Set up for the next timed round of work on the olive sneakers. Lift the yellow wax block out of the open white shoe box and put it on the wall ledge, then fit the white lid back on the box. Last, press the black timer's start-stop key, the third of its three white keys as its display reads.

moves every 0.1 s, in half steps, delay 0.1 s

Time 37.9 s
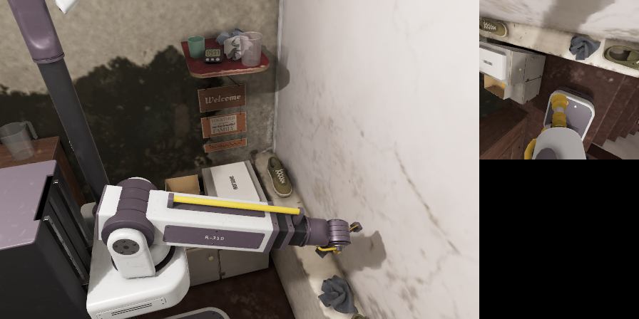C539 R564721415504592540565528430040e538670393

hold
R501498514497492495500
R499496535491480488500
R498494560483464479500
R498492580478454472500
R499490590477446468500
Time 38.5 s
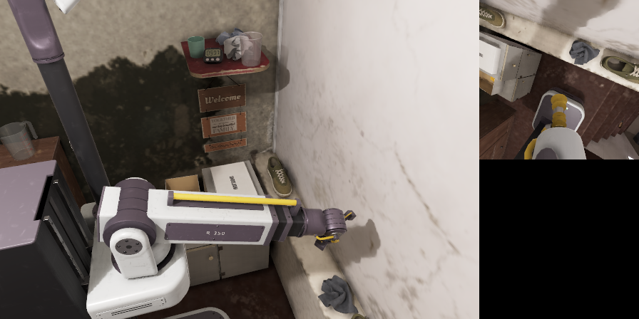C539 R564720425508594532581513443040e536668405

R499490594477444466500
R497490595477444466500
R494490597477442466500
R486490599479442468500
R480490600481440469500
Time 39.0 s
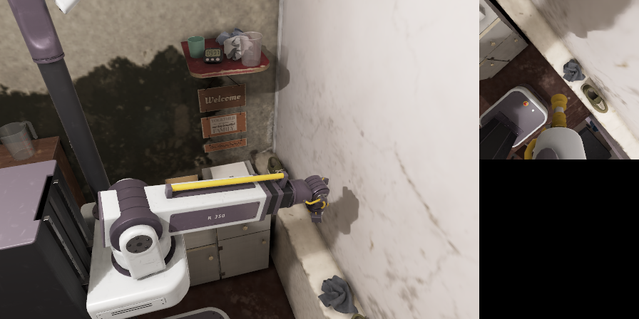C539 R562718449523595520597479489040e530666429

R472488602486438470500
R465488605488438472500
R455488608490436473500
R447488607493436475500
R440488605494436479500
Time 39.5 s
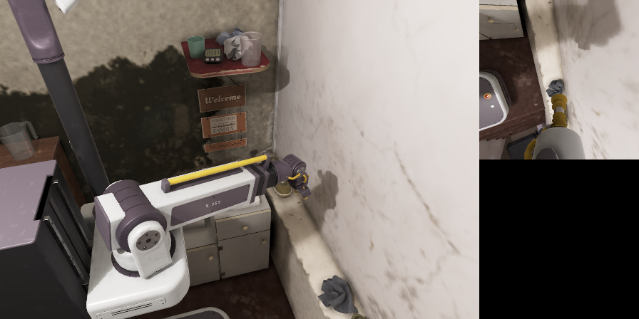C539 R553715475534591525581459542040e518666448

R434488602492436481500
R427488599492434481500
R422488594492434481500
R417488589490436482500
R412488586488436482500
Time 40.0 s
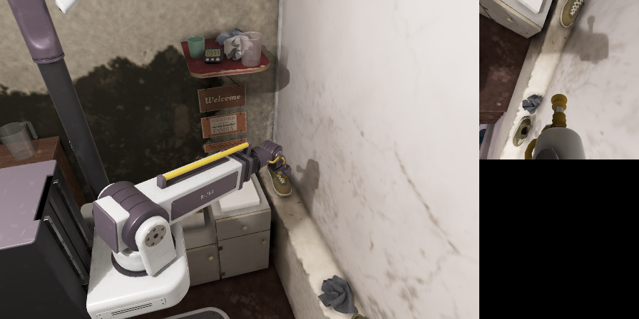C539 R535712498532588536539454579040e504664463

R409488581488436482500
R405488575488436484500
R401488572490438484500
R398488569490438482500
R397488563490438482500
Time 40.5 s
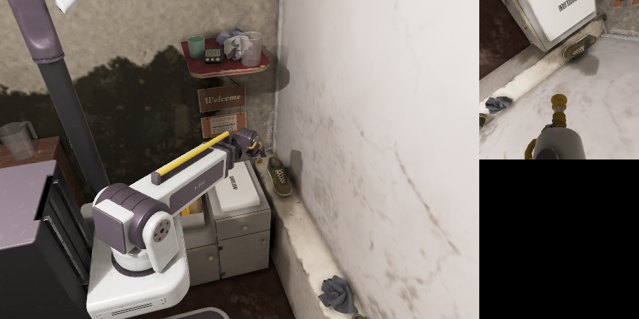C539 R511709517524587542486460591040e487662475

R394488559490438482500
R391488556492438481500
R388488552494438481500
R389488546494440481500
R387488544494440481500
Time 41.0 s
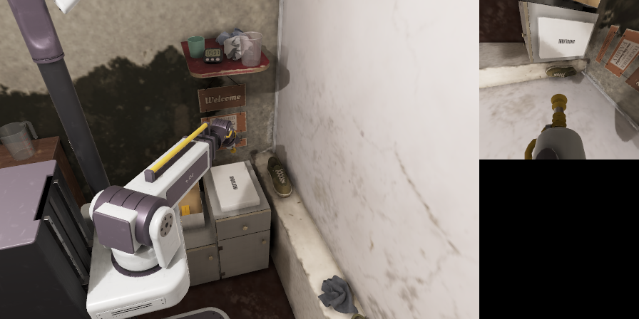C539 R484706531516587546436474572040e469660485

R386488540496438480500
R383488537496438480500
R382488533496438480500
R381488529498440480500
R381488527498440480500
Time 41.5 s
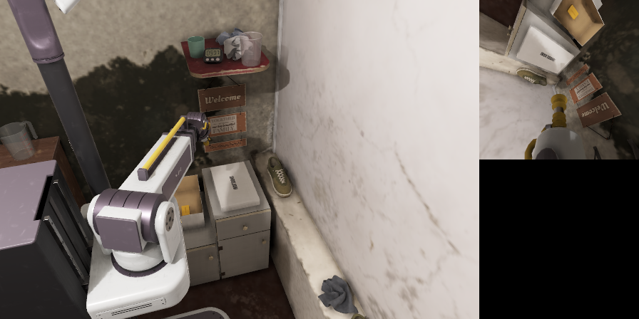C539 R455704539506587549405490530040e449658492

R381488525498440480500
R394490522498448482500
R418492517499458486500
R449496511500474492500
R477498505
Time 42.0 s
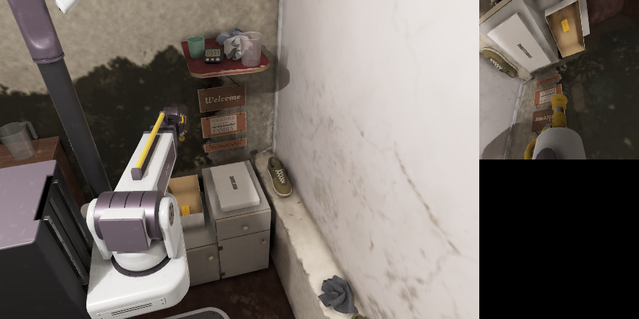C539 R433701544499587549400504491040e433656496

hold
hold
R500500500
R500504500
R500512500e500512500
R500520500e500520500
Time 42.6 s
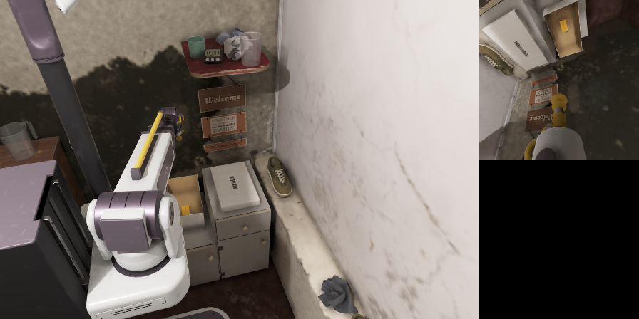C539 R432702544499587549401504490040e433657496

R500528500e500528500
R500534500e500534500
R500542500e500542500
R500548500e500546502
R500548500e502548500
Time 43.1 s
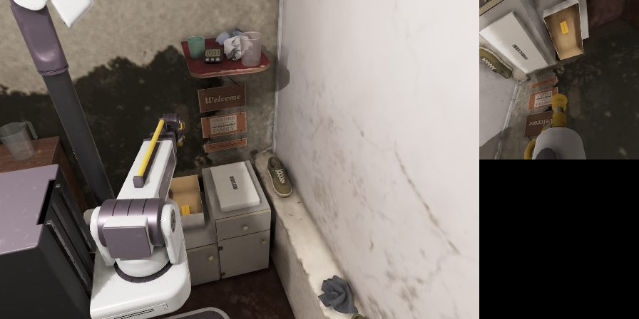C539 R432713545499587549401504490040e433666496

R500544500e500544500
R500538500e500538502
R500540500e500542500
R500544500e500544500
R500540500e500540500
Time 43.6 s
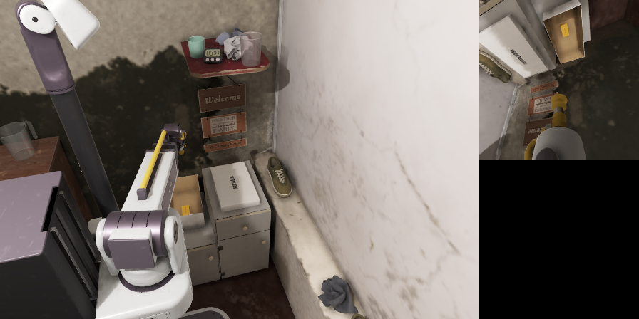C539 R432722545499587549401504490040e433677496

R500536500e500536500
R500534498e500534500
R500536498e500538500
R500546500e500546500
R500544500e500544502
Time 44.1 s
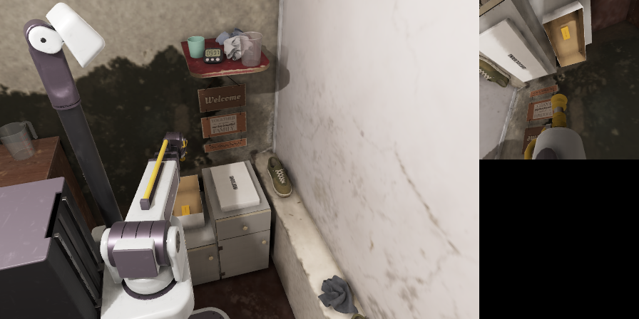C539 R432732544499587549401504490040e433686496

R500546500e500546502
R500546500e500546502
R500546500e500546500
R500542500e500542500
R500540500e500540500
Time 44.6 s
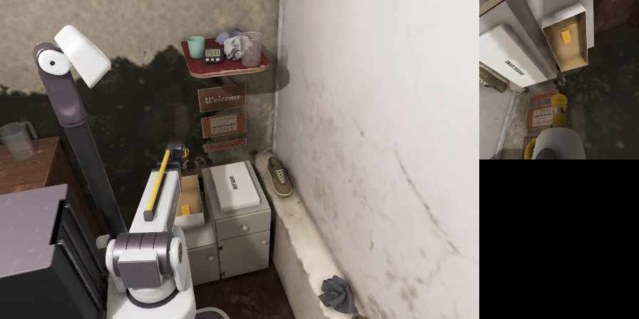C539 R432743544499587549401504490040e433697496

R500538500e500538500
R500536500e500536500
R500534500e500534502
R500536500e500538500
R500542500e502544500
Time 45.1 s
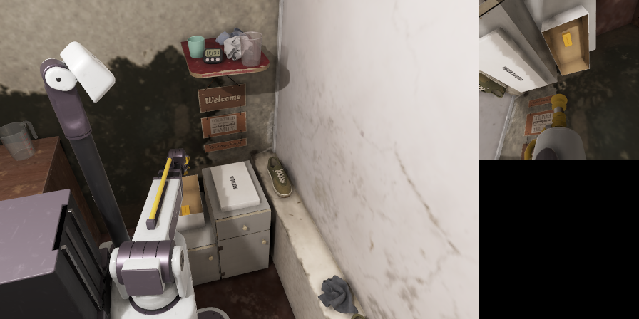C539 R432753545499587549401504490040e433707496

R500546500e502548500
R500552500e500552500
R500548500e500548500
R500546500e500546500
R500544498e502544500
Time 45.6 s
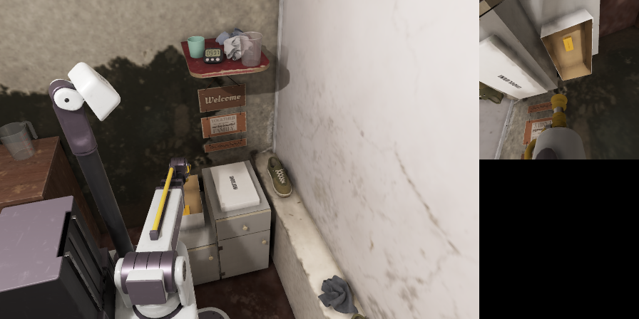C539 R432764545499587549401504490040e433718496

R500546498e502546500
R500548500e500548500
R500544500e500544502
R500544500e500544502
R500546500e502546502
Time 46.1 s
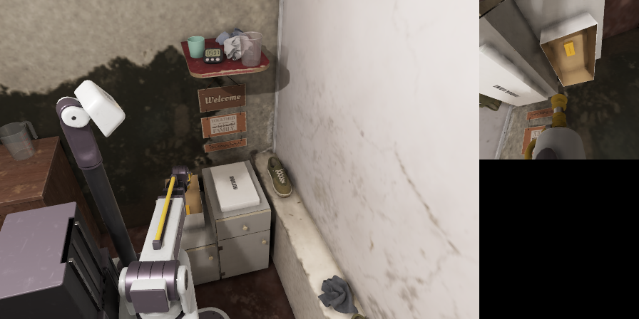C539 R432775544499587549401504490040e433730496

R500546500e500546500
R502542500e502542500
R500534500e500536500
R500528500e500530500
R500518500e500520500
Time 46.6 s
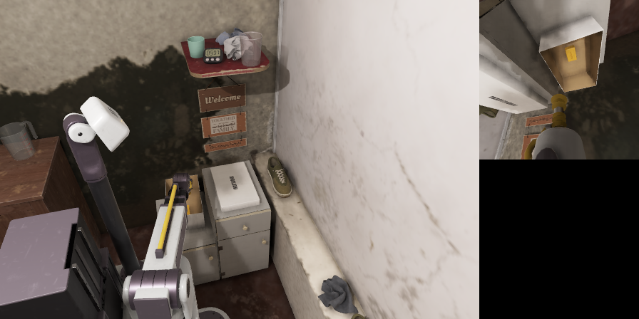C539 R432785545499587549401504490040e433739496

hold
R500504500
hold
hold
hold
R492508512491494498500
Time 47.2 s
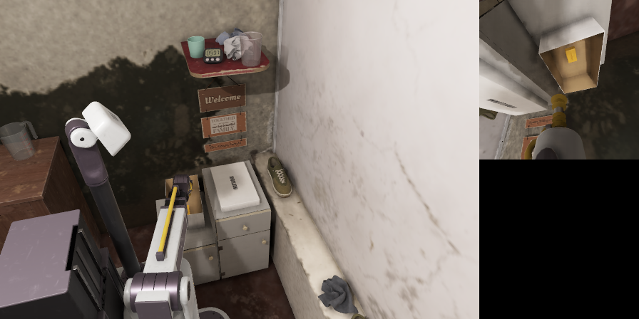C539 R432786545499587549401504490040e433740496

R483514526483488497500
R473522545472482496500
R468526552468480494500
R465530558464478493500
R467530556464478493500
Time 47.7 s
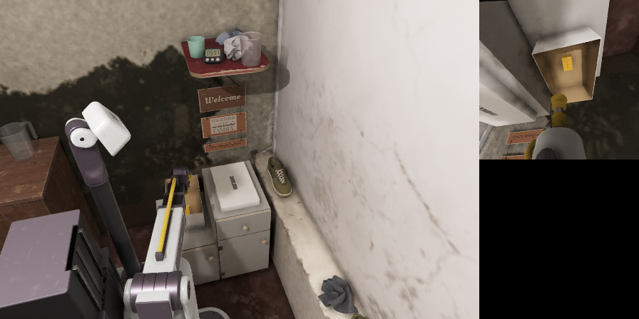C539 R425792556497597526404504474040e428742516

R465528556464476493500
R466528554466478493500
R471524547470482494500
R479518535477486497500
R487508517487492499500
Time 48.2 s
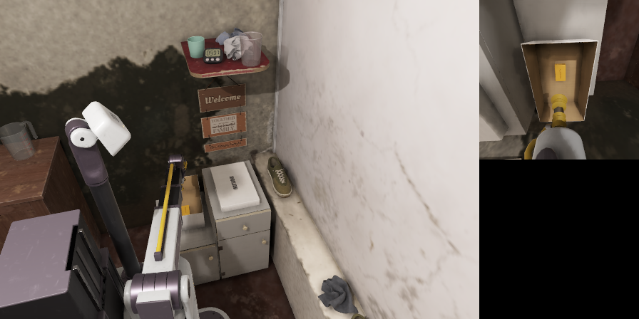C539 R418797567500600502409500459040e421746541

hold
R500500500
hold
hold
R500522508
R497546517
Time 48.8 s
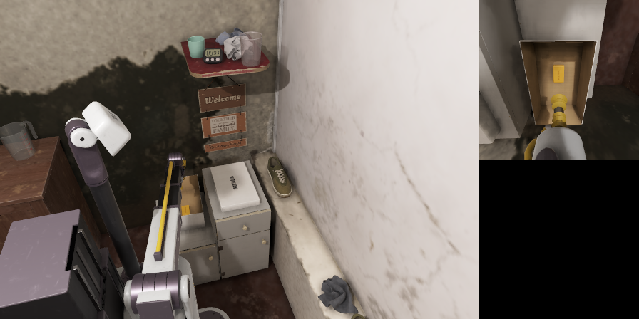C539 R418797567500600500409500458040e420747543

R496572528
R494584532
R496596531
R496600528
R496600521
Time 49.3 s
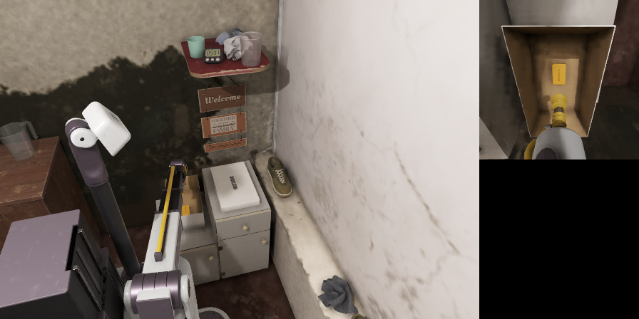C539 R417817574500600500409500458040e419765551

R497600517
R499600513
R500598508500500500460
R499582504
R500562502
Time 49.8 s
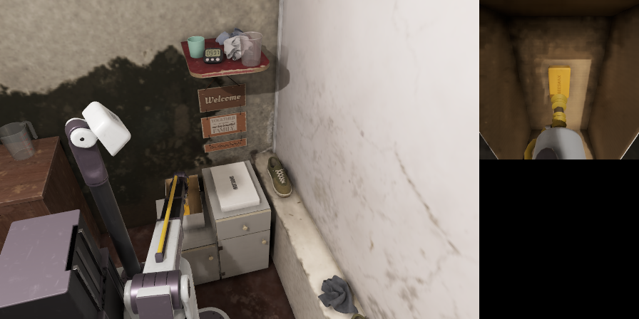C539 R416841578500600500409500458040e418786554

R500540500
R500528500
R500516500
R500512500
hold
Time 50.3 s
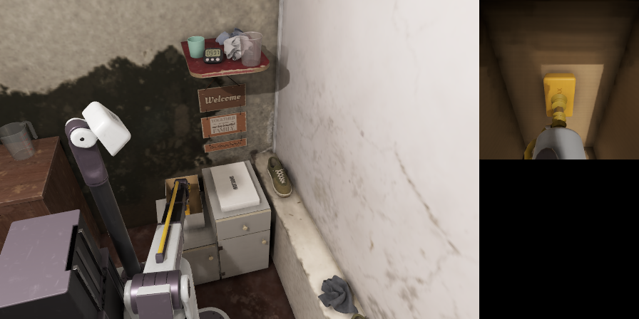C539 R416850578500600500409500458000e418792555

hold
R500476500
R500446500
R500408500
R500390498
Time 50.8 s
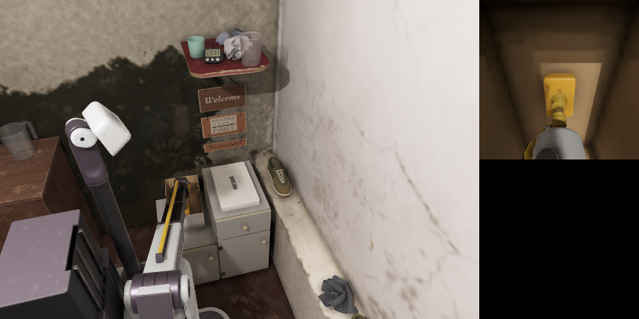C539 R416843578500600500409500458000e418784554

R500380500
R500380500
R500380500
R502378498
R504380499502500500500
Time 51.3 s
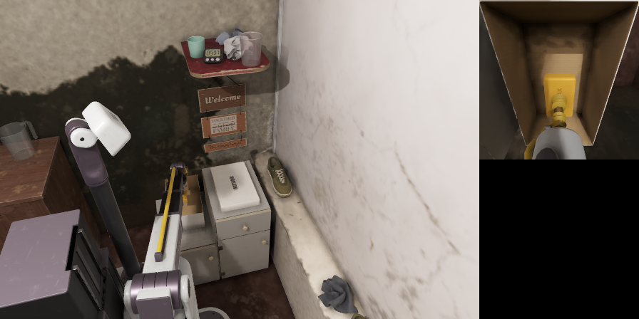C539 R416814578500600500409500458000e419758553

R512382498504500499500
R533390493510500498500
R558404486516500497500
R584430480523500495500
R603454476529500494500
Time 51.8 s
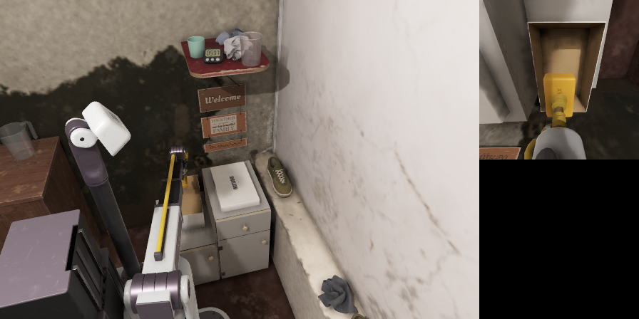C539 R424788576501600508409504458000e427737546

R613474474533498493500
R615482472535498493500
R617486471533500493500
R617488471531500491500
R616490469527500492500
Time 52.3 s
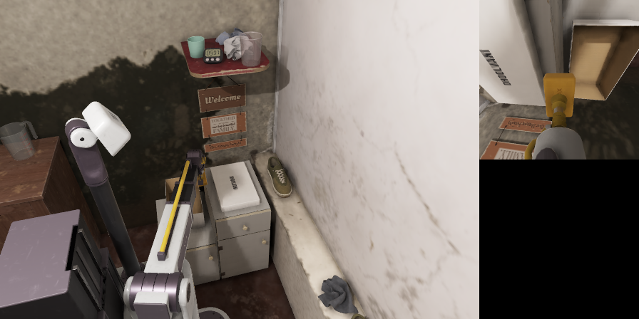C539 R452782569506594535410520461000e449735526

R614492468523500491500
R615492465516500490500
R615494464512500491500
R615496462506500491500
R614498460502502489500
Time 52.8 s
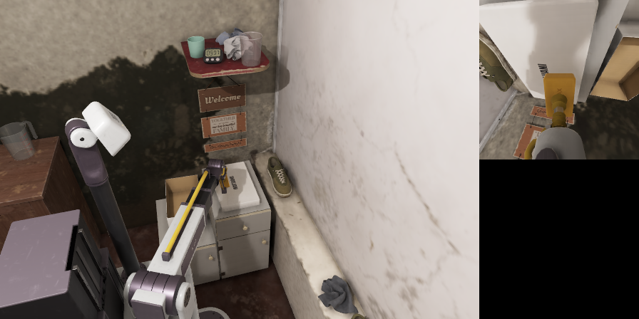C539 R480780561512586549412532464000e470736512

R612498460500502490500
R614500458498502490500
R611502456494502491500
R611506456491502494500
R611512454487502497500
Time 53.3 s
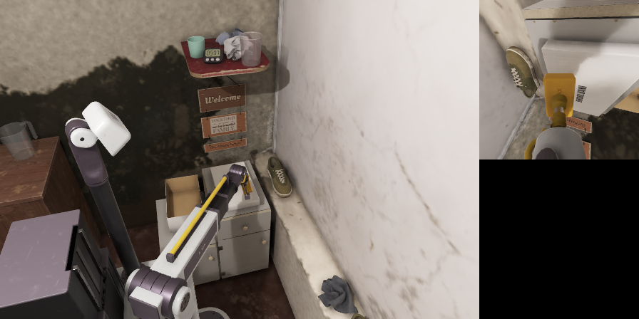C539 R507780551519586547415538465000e491737505

R609518453484500501500
R606524451480500504500
R604530451479500506500
R604536450473500510500
R601538448472500512500
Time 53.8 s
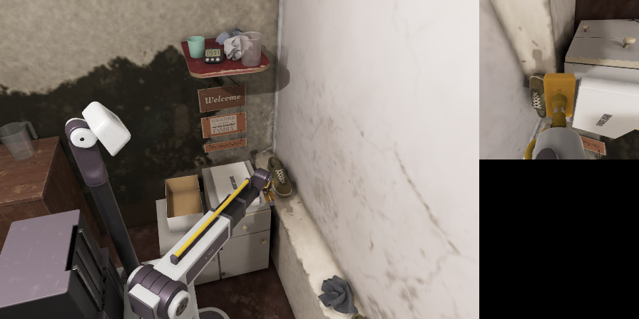C539 R534786539517593534414530460000e515739502

R601542448468498515500
R598544449470498514500
R594554452470500514500
R585566456474500514500
R568586465478500511500
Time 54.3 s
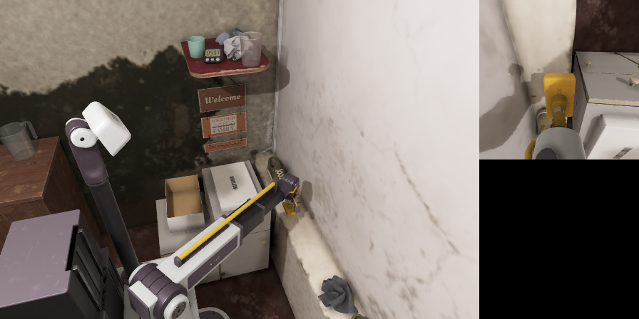C539 R558797527505599510412509454000e542748503

R548596476483500508500
R526586486
R513570493
R502546498
R500530500500498500500
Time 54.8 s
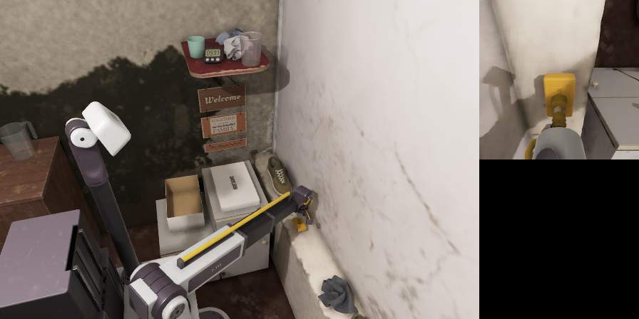C539 R567817522500600500412500453000e550764504

R498516500
R500512502
hold
hold
R500504500500500500530
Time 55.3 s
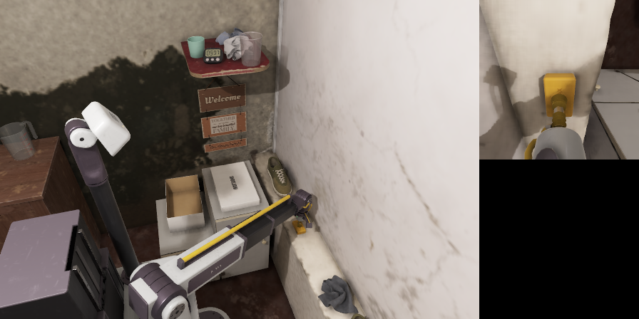C539 R567821522500600500412500453000e550767505

hold
hold
hold
hold
hold
